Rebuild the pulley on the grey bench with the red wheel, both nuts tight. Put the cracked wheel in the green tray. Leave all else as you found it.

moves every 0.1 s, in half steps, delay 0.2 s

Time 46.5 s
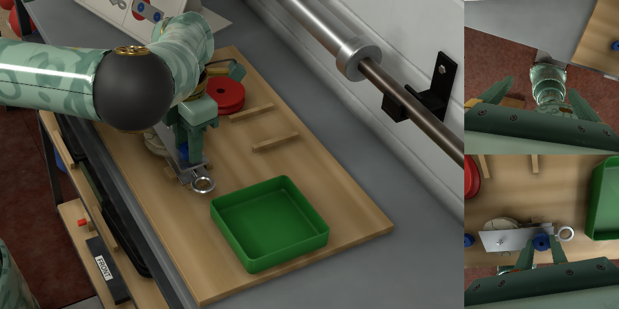C542 R480715484499600499557499418031e470629418 L402680562500600500549500413110e365621624

hold
hold
hold
R498498498500500500500
hold
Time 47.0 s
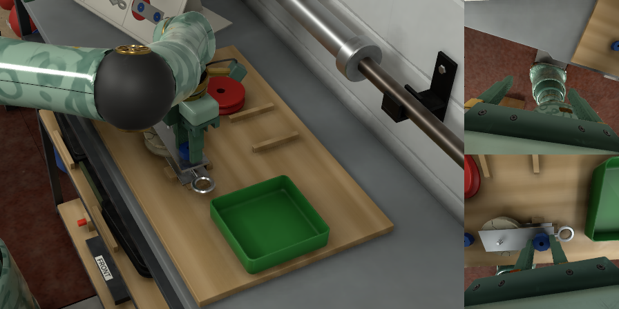C542 R480715484499600498558499418031e470629419 L402680562500600500549500413110e365621624

hold
hold
R498498500500500498512
R498500500502506498500
R498500502503518495500
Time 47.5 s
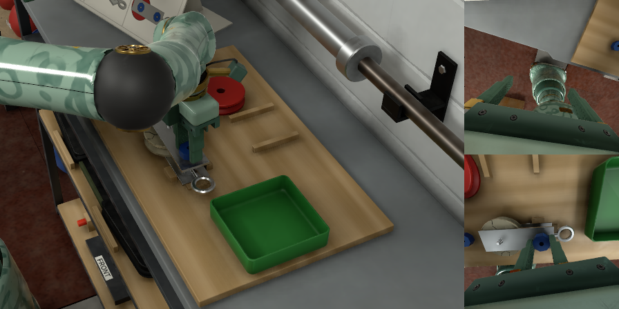C542 R480715484498600498558499418031e470629419 L402680562500600500549500413110e365621624

R498500502504556497500
R498500500504596501500
R500498498504616501500
R500498498502620502500
R498498500503620504500
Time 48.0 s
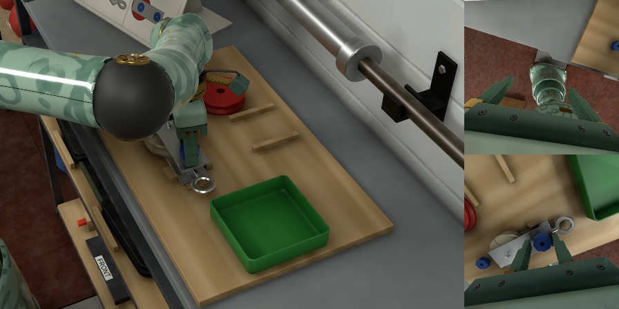C542 R480715484500600500509500400043e470632417 L402680562500600500549500413110e365621624

R498498500505620503500
R500498498504620501500e499510496
R498498498504620501500
R498498498504620501500
R500498498503620504500
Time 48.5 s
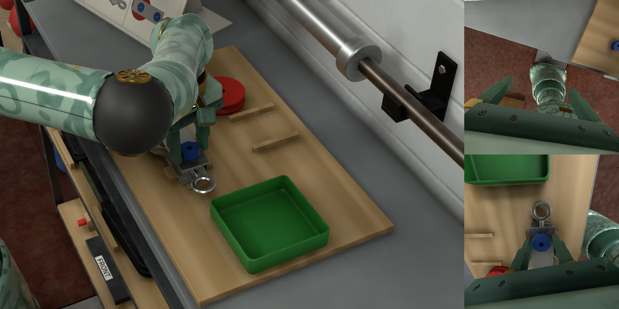C542 R480715484500600500409500459043e470636416 L402680562500600500549500413110e365621624

R500498498503620504500
R500498498504618501500
R498498498504618501500e497512496
R498498498504620501500
R498498500503620504500
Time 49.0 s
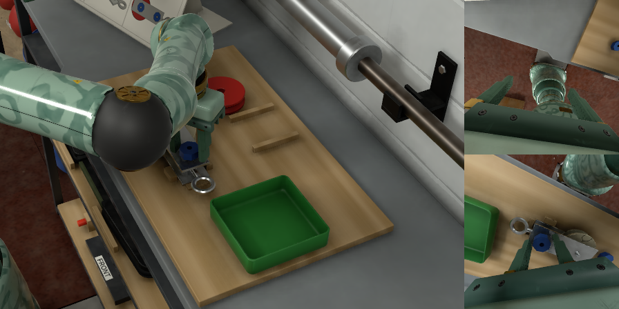C542 R480715484500600500423500564043e469641414 L402680562500600500549500413110e365621624

R498500500503620504500
R500498498504620501500
R500498498504620501500e500508500
R498498498505618503500
R500498500503620504500
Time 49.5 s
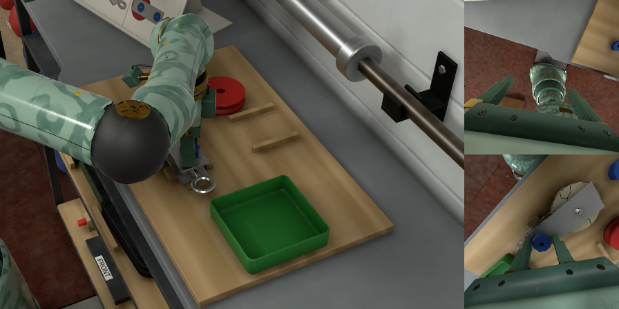C542 R480715484500600500525500597043e468645413 L402680562500600500549500413110e365621624

R500498498502620502500
R498498498504618501500
R498498498505618503500
R500500498503614504500
R498500498502576502500
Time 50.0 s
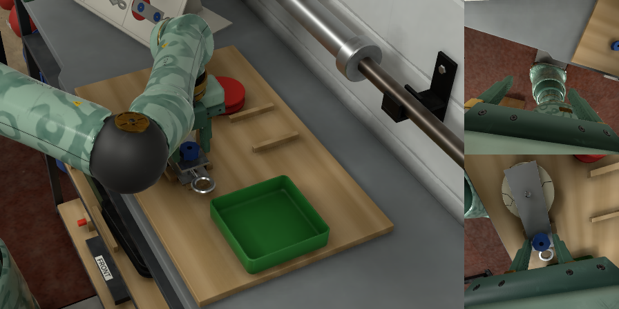C542 R481715484500600500598500520043e468649413 L402680562500600500549500413110e365621624

R498498500502536500460
R498496498500510500460
R500498500500502500469
hold
R500498500500492500500
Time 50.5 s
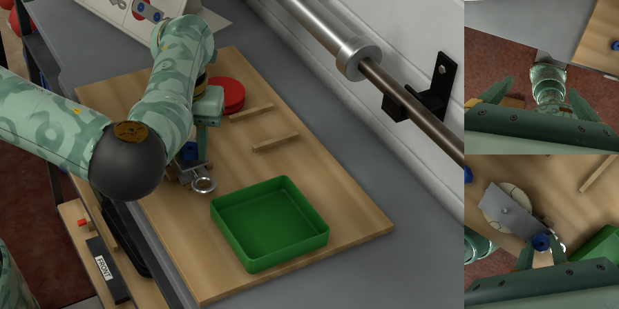C542 R480715484500600500599500483031e467651413 L402680562500600500549500413110e365621624

R500498500498450498500e502488502
R500498500497404496500
R498498500495382497500
R498498500493380495500
R498498500495380495500e507478509
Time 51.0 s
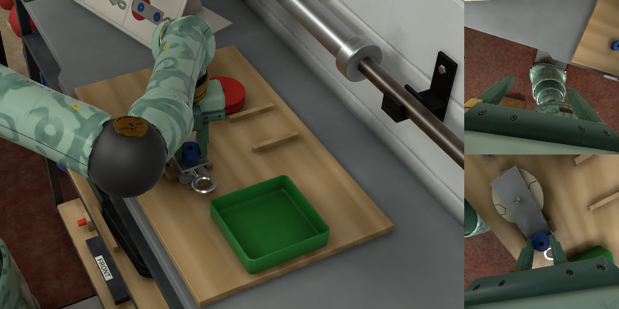C542 R481715484499600501595500530031e468649412 L402680562500600500549500413110e365621624

R498498500495378495500
R496498499497380494500
R496498499497380494500
R496498499497382494500
R496498499495380495500
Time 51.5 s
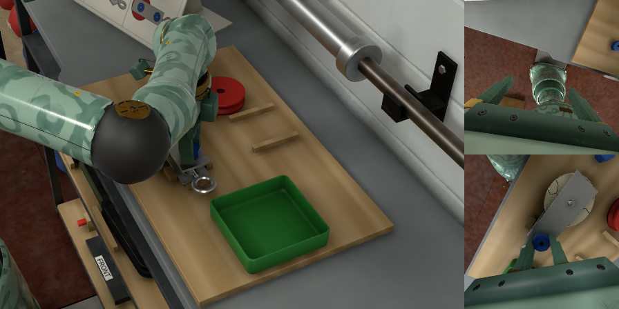C542 R481715484500600500503500600031e469644413 L402680562500600500549500413110e365621624

R498498498495378495500
R498500498495380495500e503480508
R498500498495382495500
R498500498495380495500
R500500498495380495500
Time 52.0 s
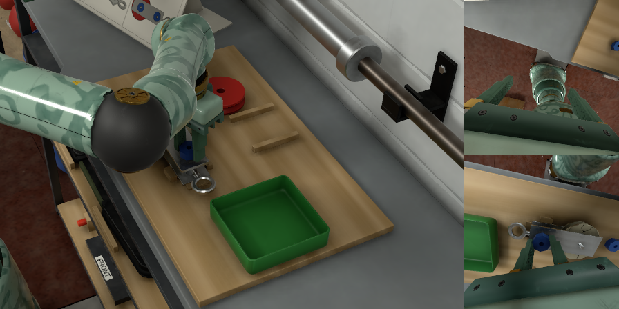C542 R480715484500600501417499555031e469641414 L402680562500600500549500413110e365621624

R500500498495380495500
R500500498497380494500
R502500498497380494500e503480508
R502500500499380496500
R502500500499380496500
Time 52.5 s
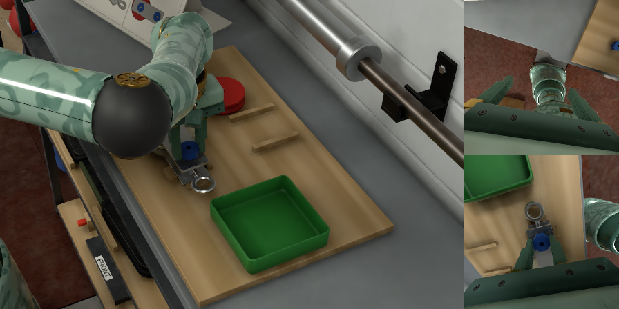C542 R480715484500600499414499449031e469637415 L401680562500600500549500413110e365621624

R502500500499380494500
R502500500501380494500
R502500502501378496500
R502500502501386496500
R500500502501420496500e501486504
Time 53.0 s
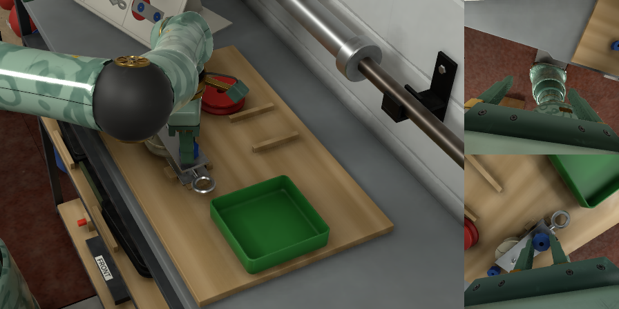C542 R480715484500600498509498400031e470632417 L401680562500600500549500413110e365621624

R500498502504454497500
R500498502504480497500
hold
R500498502504500497500
hold
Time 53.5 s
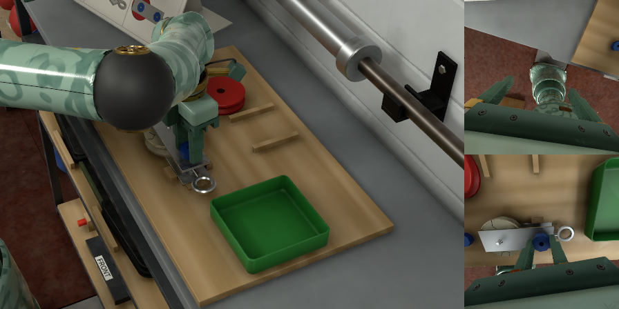C542 R480715483500600499558499419031e470629418 L402680562500600500549500413110e365621625

R500498502502502500512
R500498502504506497500
R498500502504518497500
R498498500504558499500
R500498498504598501500
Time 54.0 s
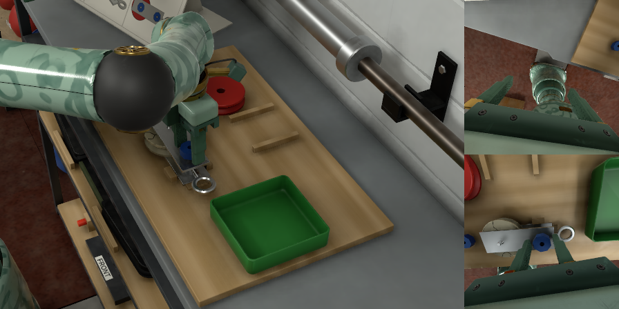C542 R481715484500600499555499417043e470629418 L402680562500600500549500413110e365621625

R500498498503616504500
R498498498503618504500
R498498500504620501500
R500498498504620501500e499512496
R500498498505620503500
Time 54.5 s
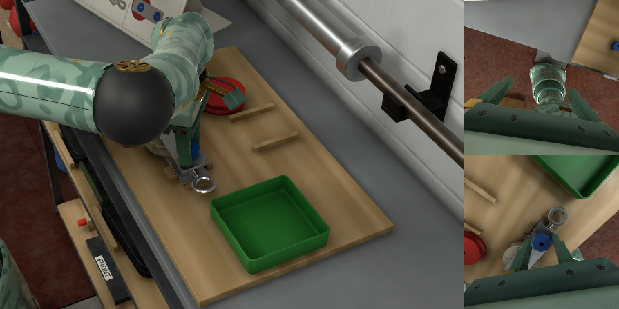C542 R481715484500600500455500411043e470634416 L402680562500600500549500413110e365621625

R500498500505620503500
R498498500502620502500
R498498498502620502500
R498498498504620501500e500510498
R500498498505620503500
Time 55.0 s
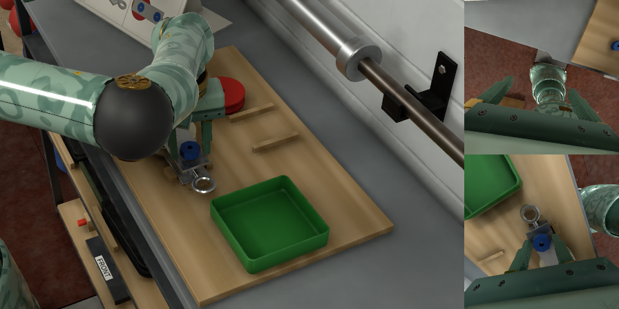C542 R481715484500600499400500502043e470638415 L402680562500600500549500413110e365621625

R500498498505620503500
R498498498502620502500
R498498498502620502500
R498498500504620501500
R500498498504620501500e498510498
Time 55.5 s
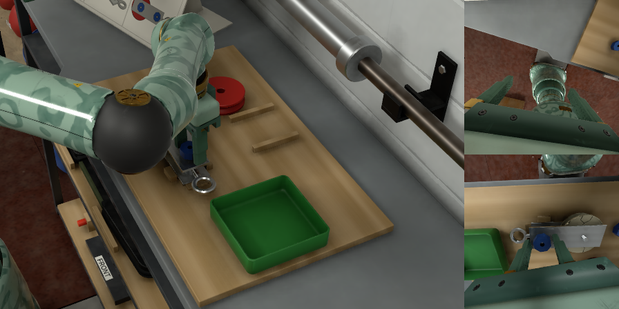C542 R481715484500600499459501591043e469642414 L402680562500600500549500413110e365621625

R500498498505618503500
R500498498505618503500
R498500498503620504500
R498498500502620502500
R498498500502620502500
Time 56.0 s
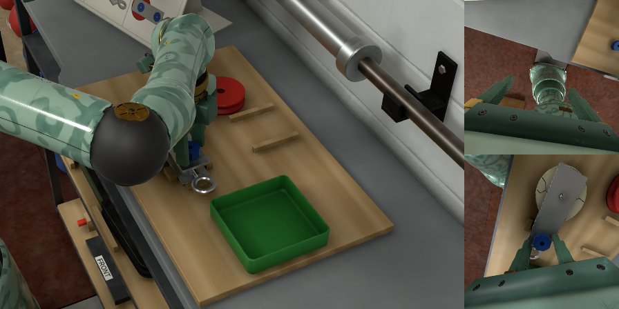C542 R481715484500600500555500583043e469645413 L402680562500600500549500413110e365621625

R498498498504618501500e500508502
R500500498505612503500
R500498498502576502500
R498498498500534500460
R498498500500510500460
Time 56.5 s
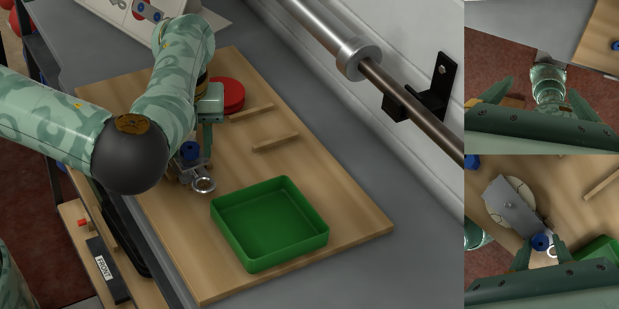C542 R481715484500600500600500492043e468649413 L402680562500600500549500413110e365621625

R500498500502502500469
hold
R500498500500492500500
R500498500500450498500
R500498500497404496500
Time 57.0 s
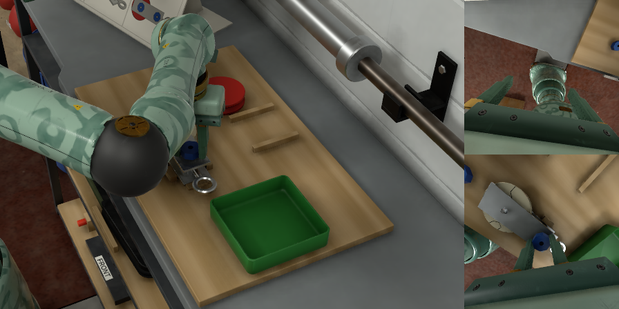C542 R481715484500600499599500484031e468649413 L402680562500600500549500413110e365621625

R500498500497382496500
R498498500495380495500
R498498500495380493500
R498498500495378495500e505480507
R498498500495380495500
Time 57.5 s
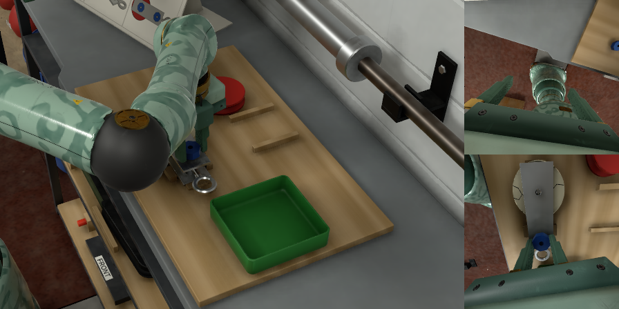C542 R481715484499600500573500568031e468647413 L402680562500600500549500413110e365621625

R496498501497380494500
R496498499497380494500
R496500499495380497500
R498500498495380497500e503482506
R498500498495380495500
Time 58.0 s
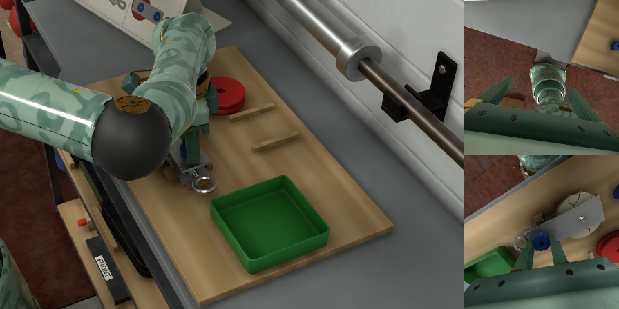C542 R481714484500600500459500591031e469642414 L402680562500600500549500413110e365621625

R497500496495380495500
R497500496495380495500
R499500496495380495500e503482508
R499500496497380494500
R502500498497380496500
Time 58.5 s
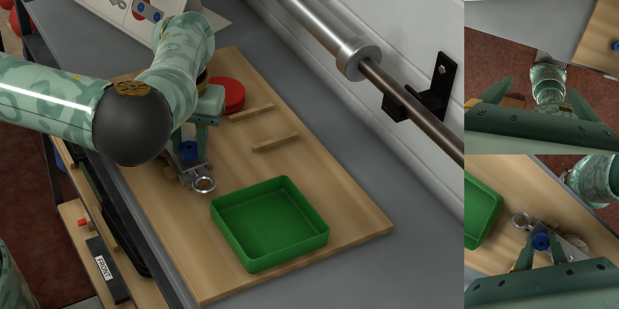C542 R480714484500600500400500502031e470638415 L401680562500600500549500413110e365621625

R502500498497380496500
R502500498499382494500
R502500498499382494500e501484504
R504500497499380496500
R504500499499380496500
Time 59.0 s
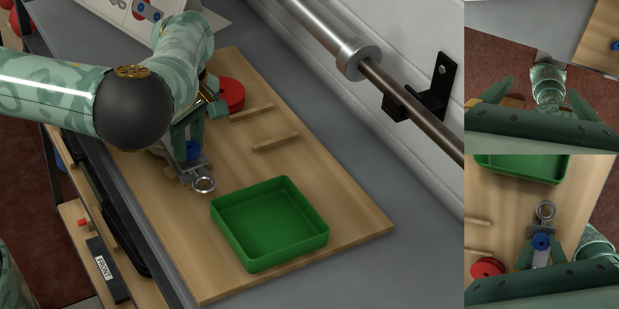C542 R480714484500600499445499416031e470635416 L401680562500600500549500413110e365621625

R504500499501380496500
R502500500501386494500
R502498502501418496500e498484500
R502498502503454495500
R500500502504480497500
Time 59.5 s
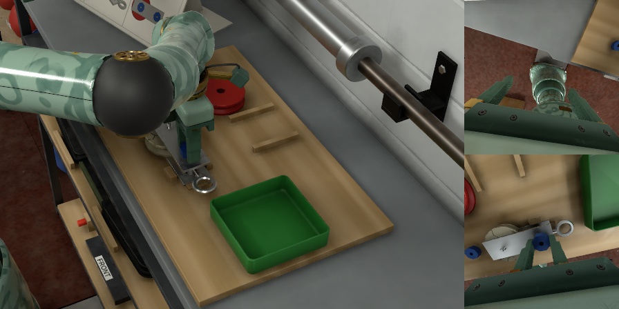C542 R480714483499600498547499412031e470631418 L402680562500600500549500413110e365621625

hold
hold
R500498502
R498498500500500500500
hold
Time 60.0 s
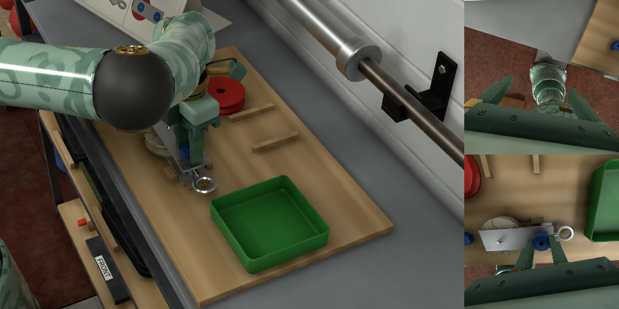C542 R481714483499600499559499419031e470629418 L402680562500600500549500413110e365621624

hold
hold
R498498500500500500500
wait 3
R498498500500502500512
R498498500502506498500
R500498502503518495500
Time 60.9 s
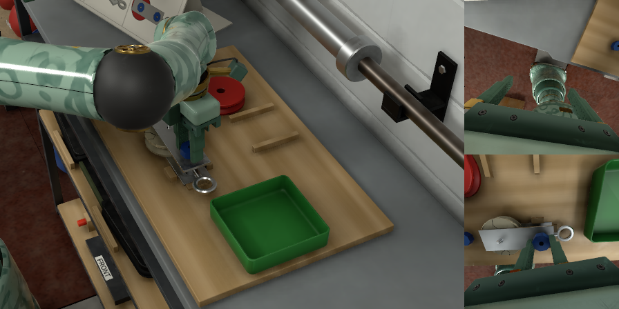C542 R481714483498600498559499419031e470629419 L402680562500600500549500413110e365621624

R500498502504558497500
R500500500504598499500
R500498498504616501500
R498498498505620503500
R498498498505620503500
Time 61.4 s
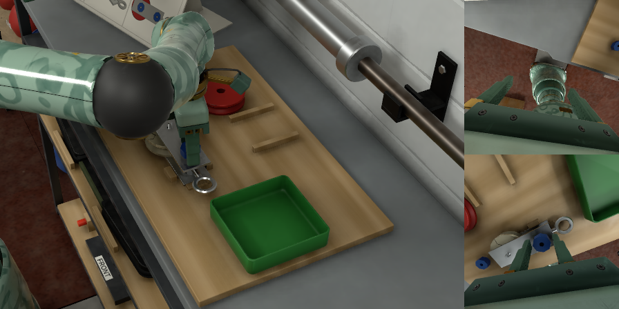C542 R481715484500600499510499401043e470631417 L402680562500600500549500413110e365621624

R498498500504620501500e499510496
R500498500502620502500
R500498500503620504500
R498498498505620503500
R498498498504620501500
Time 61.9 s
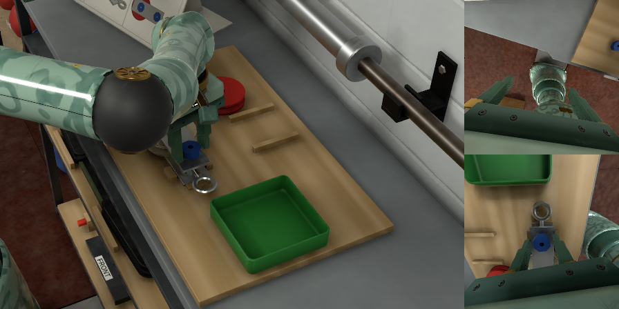C542 R481714484500600499409500458043e470636416 L402680562500600500549500413110e365621624

R498498498502620502500
R500500498502620502500e500512498
R500500498504618501500
R498498498504618501500
R498498498505620503500
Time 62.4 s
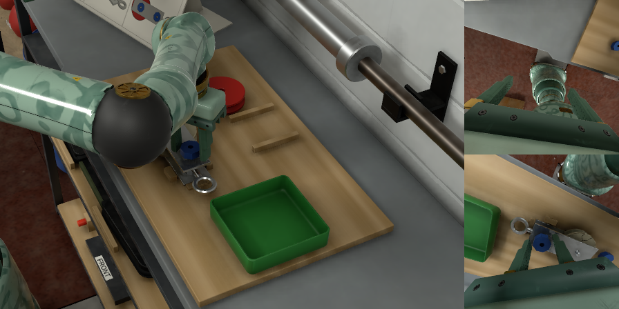C542 R481715484500600499416501555043e469639415 L402680562500600500549500413110e365621624

R500498500505620503500e500510500
R500498498502620502500
R498496500502620502500
R498498500505620503500
R500498498505620503500
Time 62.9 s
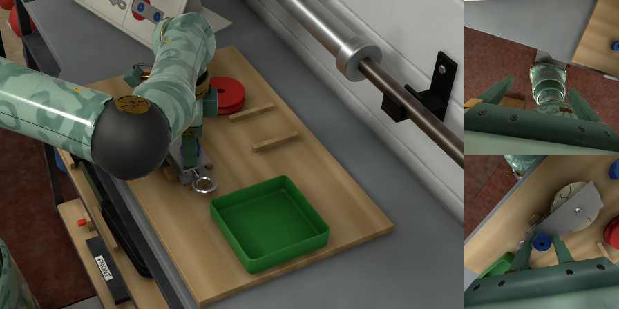C542 R481715484501600499513500599043e469643414 L402680562500600500549500413110e365621624

R500498498502620502500
R498498498502618502500e500510500
R498500498504618501500
R500498498504612501500
R498498498502574502500
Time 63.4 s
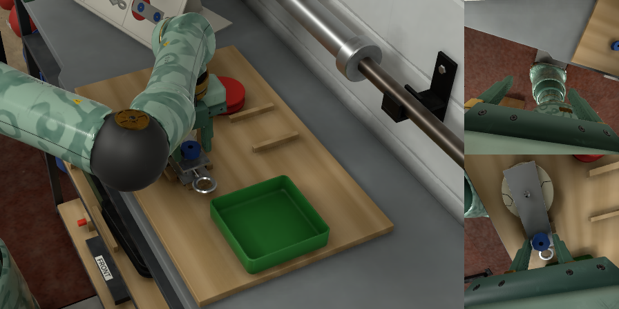C542 R481715484501600500598499520043e468648413 L402680562500600500549500413110e365621624

R498498500502536502460
R498498500500512500460
R502498500500502500469
hold
R502498500500490498500
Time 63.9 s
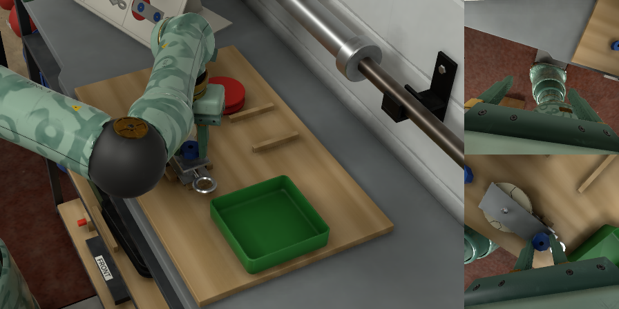C542 R481714484500600500599500483031e468650413 L401680562500600500549500413110e365621624

R502498500500448498500
R502498500497404496500
R502498500495384497500e505480505
R500498500495378497500
R500498500497378494500
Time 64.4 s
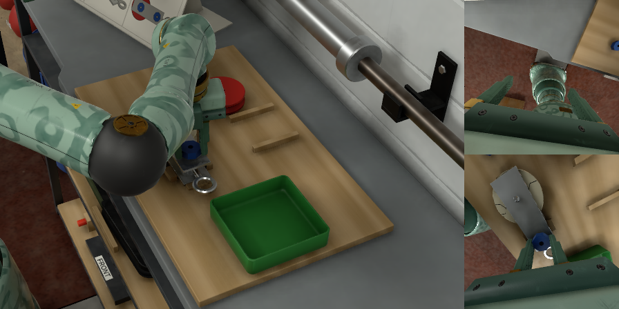C542 R481714484499600500591501541031e468647413 L402680562500600500549500413110e365621624

R500498500495378495500
R498498500495380495500
R498498498497380494500e503480506
R498498498497380496500
R498498498495380495500
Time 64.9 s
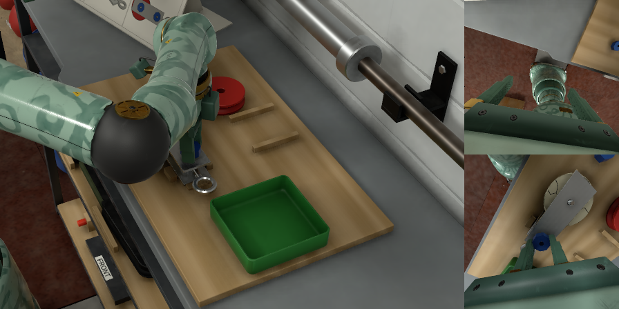C542 R481714484500600500502500600031e469643413 L402680562500600500549500413110e365621624

R498498498495382495500
R497498496495382495500
R497498496493380495500
R499500496493378493500e506480511
R499500496495380493500
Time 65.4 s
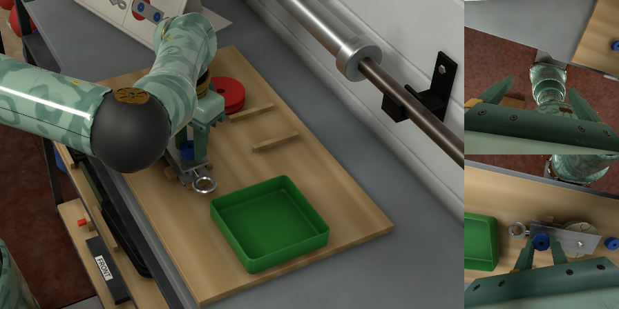C542 R481714484499600501416499555031e469640414 L402680562500600500549500413110e365621624

R501500496495382493500
R503500495495380495500
R504500497497380494500
R504500497497382492500e501480506
R504500497499380492500
